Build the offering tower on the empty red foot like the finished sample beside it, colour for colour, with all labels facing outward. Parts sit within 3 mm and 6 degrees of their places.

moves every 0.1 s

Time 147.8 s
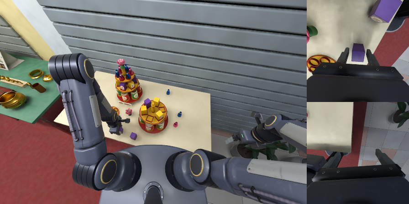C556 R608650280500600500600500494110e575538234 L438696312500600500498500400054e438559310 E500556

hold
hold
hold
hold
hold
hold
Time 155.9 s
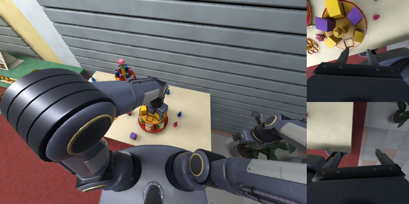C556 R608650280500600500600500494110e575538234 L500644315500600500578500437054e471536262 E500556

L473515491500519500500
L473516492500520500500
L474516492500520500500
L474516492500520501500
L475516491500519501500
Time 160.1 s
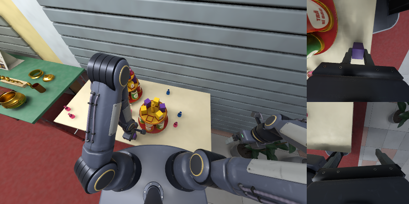C556 R608650280500600500600500494110e575538234 L464692301500600500465500406034e467557306 E500556

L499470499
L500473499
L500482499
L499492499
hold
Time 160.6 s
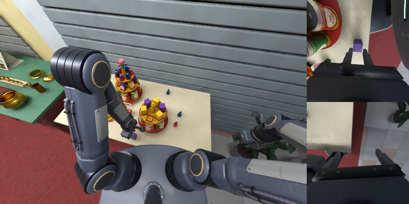C556 R608650280500600500600500494110e575538234 L464682301500600500465500406031e459546294 E500556

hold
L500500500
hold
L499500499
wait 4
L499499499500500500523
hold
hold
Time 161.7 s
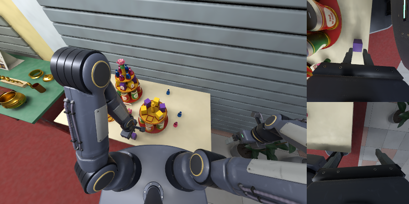C556 R608650280500600500600500494110e575538234 L464682301500600500465500406031e459546294 E500556

hold
hold
hold
L500502499
L500505499
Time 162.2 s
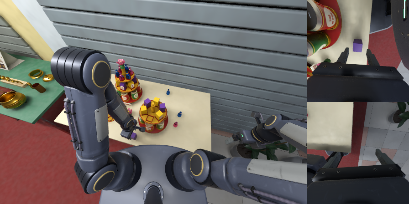C556 R608650280500600500600500494110e575538234 L464682301500600500465500406054e459546294 E500556

L499510500
L499517500
L499521499
L500522499
L500520500
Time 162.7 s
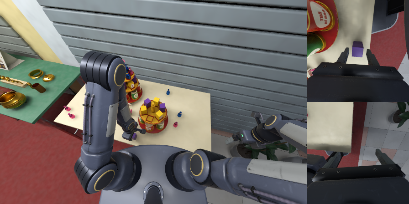C556 R608650280500600500600500494110e575538234 L464692301500600500465500406054e466555304 E500556

L499514500
L499508499
L499503499
hold
L499500499500500500477
hold
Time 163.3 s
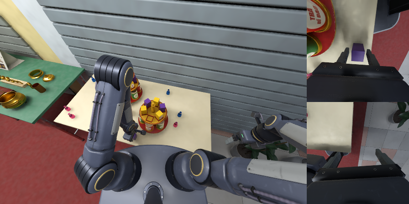C556 R608650280500600500600500494110e575538234 L464696301500600500465500406054e469560308 E500556

hold
hold
hold
hold
hold
hold
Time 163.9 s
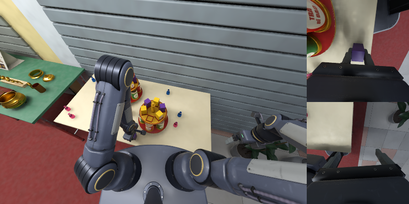C556 R608650280500600500600500494110e575538234 L464696301500600500465500406033e469560308 E500556

L499493499
L499486499
L500476499
L500470499
L500473500
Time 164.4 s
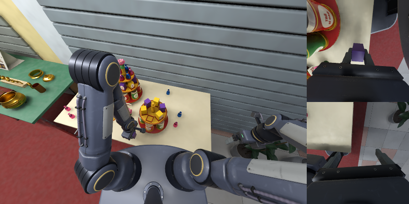C556 R608650280500600500600500494110e575538234 L464685301500600500465500406033e463550299 E500556

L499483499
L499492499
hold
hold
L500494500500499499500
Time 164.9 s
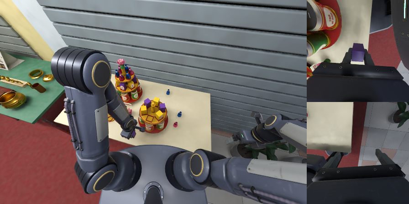C556 R608650280500600500600500494110e575538234 L464682301500600500465500406033e459546294 E500556

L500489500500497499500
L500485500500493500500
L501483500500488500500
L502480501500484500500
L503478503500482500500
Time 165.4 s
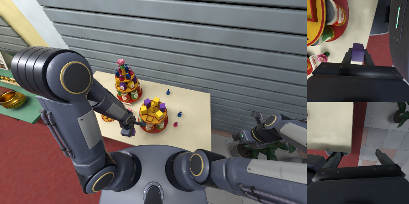C556 R608650280500600500600500494110e575538234 L465673301500600500484500401033e453540285 E500556

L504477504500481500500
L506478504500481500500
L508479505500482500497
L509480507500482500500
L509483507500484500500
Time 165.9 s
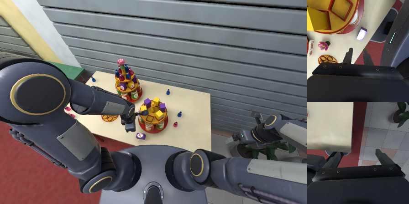C556 R608650280500600500600500494110e575538234 L469662305500600500519500402031e449535272 E500556

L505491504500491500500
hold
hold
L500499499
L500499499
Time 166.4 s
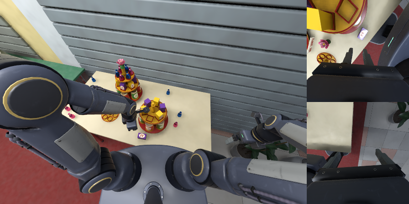C556 R608650280500600500600500494110e575538234 L470660305500600500524500403031e449535270 E500556

hold
L499500500
hold
L499501499500501499516
L498504499500502498500
L496509499500504496500
L494516498499508493500
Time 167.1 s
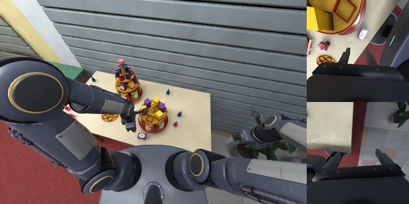C556 R608650280500600500600500494110e575538234 L469663305505600500519499402047e448535273 E500556

L492522498499511490500
L491526497500513488500
L492528497500514488500
L495531497500514488500
L501532497501511489500
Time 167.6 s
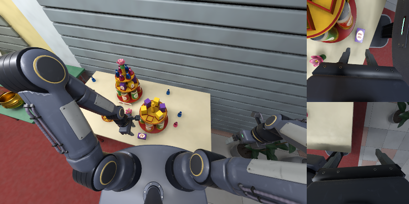C556 R608650280500600500600500494110e575538234 L466678304525597495494497400047e432545292 E500556

L508534497502509491500
L511531497502507493500
L510522497501505495500
L506512498
L502505498500501499500
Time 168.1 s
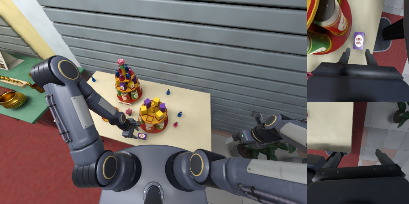C556 R608650280500600500600500494110e575538234 L471691303534594494484500401047e424562309 E500556

hold
hold
hold
L502504499
L505510498
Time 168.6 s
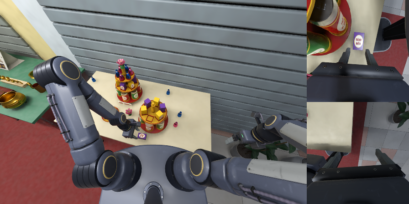C556 R608650280500600500600500494110e575538234 L471692303534594494484500401047e424563310 E500556

L509516497
L511518497
L509516498
L507513498
L504507498501500500500
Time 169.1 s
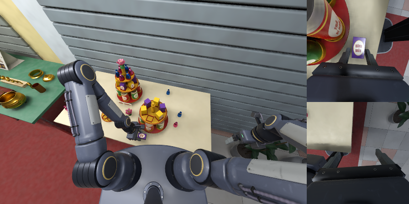C556 R608650280500600500600500494110e575538234 L476700302534594494484500401047e430572319 E500556

hold
hold
L499499499500500500483
hold
hold
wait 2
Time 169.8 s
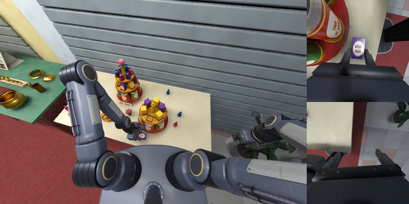C556 R608650280500600500600500494110e575538234 L476700302534594495484500401039e431573319 E500556

hold
hold
hold
L495496501500501500500
L488492502
L479489504500500500500
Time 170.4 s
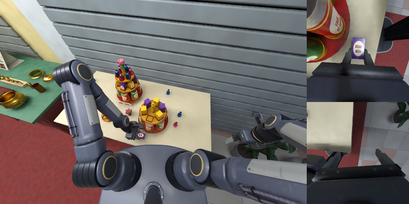C556 R608650280500600500600500494110e575538234 L473698303534594494483500401033e428571317 E500556

L471487506500499500500
L461490510500496500500
L453495514500494501500
L449498516500492501500
L447498517500492500500e462498469
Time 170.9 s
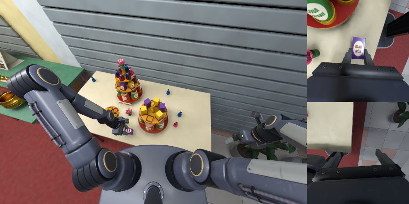C556 R608650280500600500600500494110e575538234 L452695309533594497491500400033e408566303 E500556

L446498517500492500500
L446498516500492500500
L447498516501492500500
L447498517501492500500
L446498518500492500500
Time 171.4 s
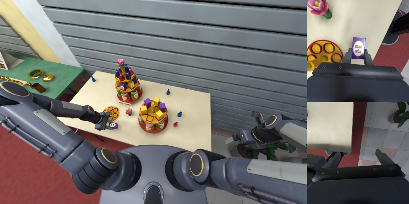C556 R608650280500600500600500494110e575538234 L423694318534594502506500400033e392567288 E500556

L447498518500492500500
L448499519500492500500
L449500521500491500500
L448501523500491501500
L450502523500491501500e491516504
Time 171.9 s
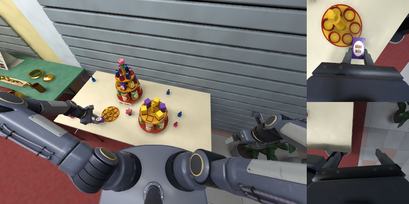C556 R609650280500600500600500494110e575538234 L392694330533594507523500403033e385573283 E500556

L450502522500490500500e491518506
L454503521501491500500
L463508516501494501500
L472512510
L484511505500499500500
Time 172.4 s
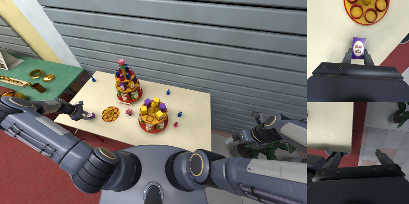C556 R609650280500600500600500494110e576538235 L372699338532594511534500406033e380584286 E500556

L492509502
L498505500
hold
L500499499
hold
L501499500500500500521
hold
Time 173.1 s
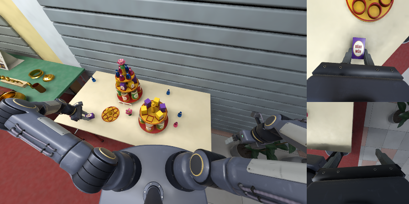C556 R609650280500600500600500494110e576538235 L370701339532594511534500406033e379588287 E500556

L501499499
hold
hold
hold
hold
L500499499500500502500
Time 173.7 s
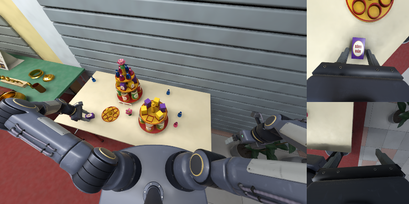C556 R609650280500600500600500494110e576538235 L370701339532594511534500406054e379588287 E500556

L500499500499500505500
L501499500497500508500
L501499500496500510500
L501498499496500511500
L501498499496500511500
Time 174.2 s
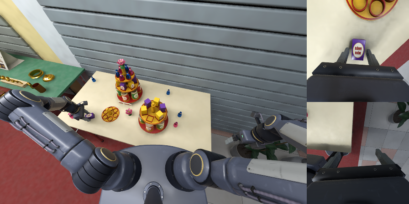C556 R609650280500600500600500494110e576538234 L370701339516599506534500406054e385582292 E500556

L500498499496500511500
L500499499496499511500
L501499499496499511500
L501498500496500511500
L501497500496500512500
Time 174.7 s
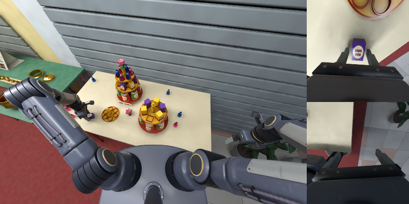C556 R608650280500600500600500494110e575538234 L370700339496600498535500406054e395577301 E500556

L501498499496500512500
L501498499496500511500
L500499499496500511500
L500499499496500510500
L501499499496500509500
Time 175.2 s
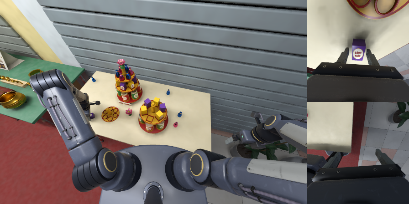C556 R608650280500600500600500494110e575538234 L371700339476597490535499406054e408576311 E500556

L500500499497500508500
L500500499497500508500
L501500499497500508500
L501500500497500508500
L500500500497500509500
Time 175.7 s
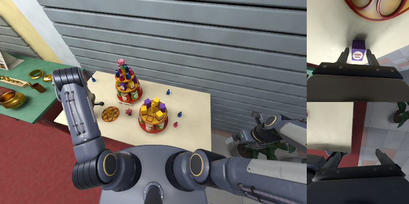C556 R608650280500600500600500494110e575538234 L371700339464592485535499406054e420579319 E500556

L500500499497500509500
L501500499498500508500
L500500499498500508500
L500499499497500508500
L500499500497500508500
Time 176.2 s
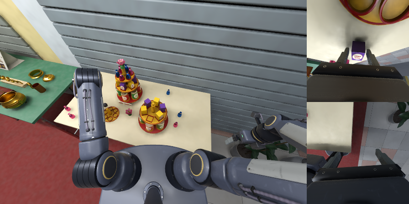C556 R608650280500600500600500494110e575538234 L371700339449584480535500406054e432584325 E500556

L501500500497500509500
L501500499497499509500
L501499499497500508500
L500499500497500508500
L500500500498500507500
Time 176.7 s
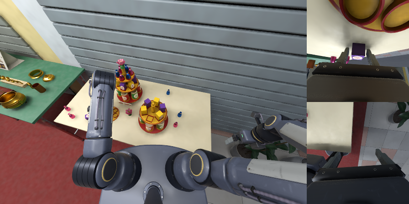C556 R608650280500600500600500494110e575538234 L371700339436573476536500407054e444591329 E500556

L500500500499500505500
L500499499499500503500
hold
hold
L500500499500500500476
hold
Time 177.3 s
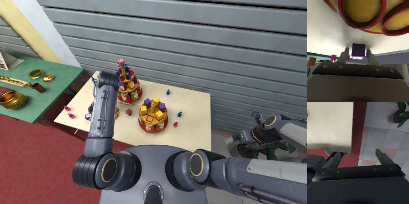C556 R608650280500600500600500494110e575538234 L371700339434570475536500407054e447594330 E500556

hold
hold
hold
hold
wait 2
L500497499501500497500
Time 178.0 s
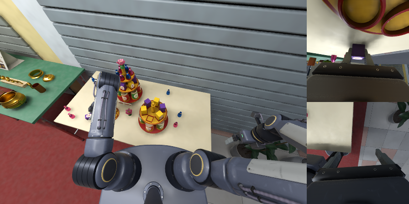C556 R608650280500600500600500494110e575538234 L371700339434570475536500407033e447594330 E500556

L500493499502500495500
L500489499503500493500
L500487499503500490500
L500487499504500489500
L501489499504500489500
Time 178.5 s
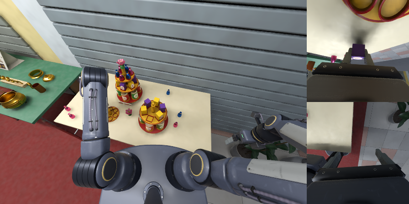C556 R608650280500600500600500494110e575538234 L371695339445581479536500407033e437582325 E500556

L502494499505499487500
L501497500506499484500
L501499500506500483500
L501500500506500483500
L502500500507500482500
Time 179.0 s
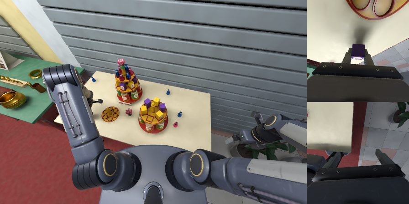C556 R608650280500600500600500494110e575538234 L372694339470595488536499407033e416572313 E500556

L502500500507500482500
L502500500507500483500
L502499500507500482500
L503498500507500482500
L503499500507500482500
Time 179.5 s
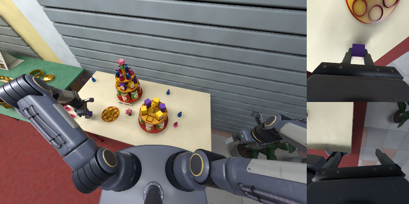C556 R608650280500600500600500494110e575538234 L374694340502600501536500407033e395573298 E500556

L503499500507500482500
L502498500507500482500e476514480
L502497500507500483500
L503497500507500483500
L503497500506500482500
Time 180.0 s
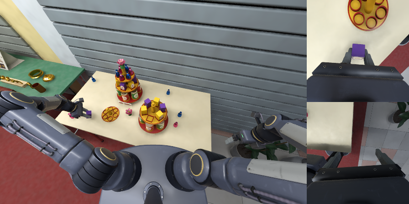C556 R609650280500600500600500494110e575538234 L375693341534593513536500407033e383581287 E500556

L502497500506500482500
L502498500506500485500
L502500499506500487500
L502503499504500489500
L501504500503500491500
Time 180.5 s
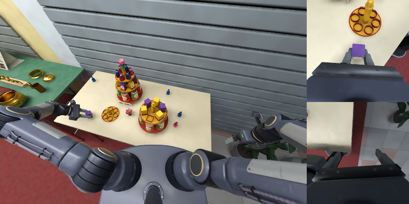C556 R609650280500600500600500494110e576538234 L376693341558579522536500407033e375593282 E500556

L502506500503500492500
L502506499503500492500
L501507499502500495500
L500506500501500498500
L501503500
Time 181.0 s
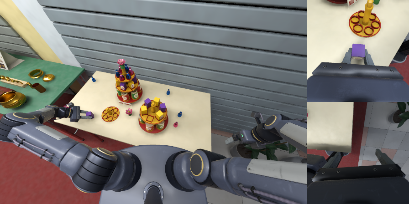C556 R609650280500600500600500494110e576538234 L376696341566571525536500407033e372602281 E500556

hold
hold
L500499499
hold
hold
hold
L501499500500500500527
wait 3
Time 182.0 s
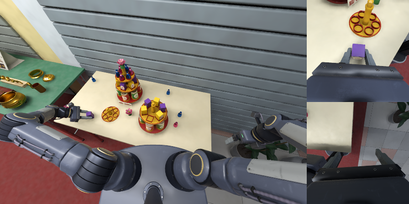C556 R609650280500600500600500494110e576538234 L376696341566571525536500407047e372602281 E500556

hold
hold
hold
L500496499
L501491498
L501488498499500504500
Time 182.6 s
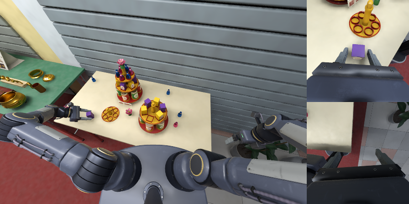C556 R609650280500600500600500494110e576538234 L376695341566571525536500407060e372600280 E500556

L500487499497500510500
L500489499495500514500
L500491499494500516500
L499492499494500517500
L499492499493500518500
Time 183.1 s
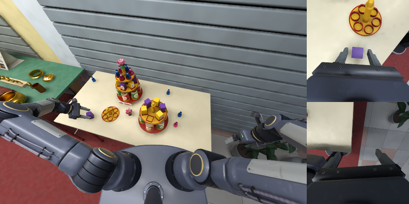C556 R609650280500600500600500494110e576538234 L376690341546587518536500407060e379584283 E500556

L499493498493500517500
L499492498494500517500
L498491498494500517500
L498491499494500517500
L498492499494500516500
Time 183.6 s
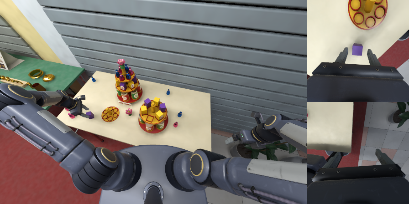C556 R608650280500600500600500494110e575538234 L374686340517598507536500407060e391571290 E500556

L499492499495500514500
L499494499496500510500
L499496499498500506500
L499498499499500503500
hold
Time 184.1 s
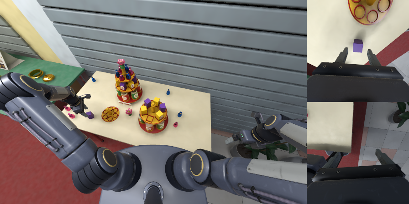C556 R608650280500600500600500494110e575538234 L374683340500600501536501407060e398566294 E500556

hold
hold
hold
L501499499
L502499498
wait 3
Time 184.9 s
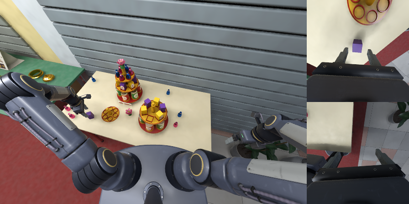C556 R608650280500600500600500494110e575538234 L374683340500600500536500407060e398566294 E500556

L500505499500500500494
L500513500
L500521500
L500525500500501501500
L501522500
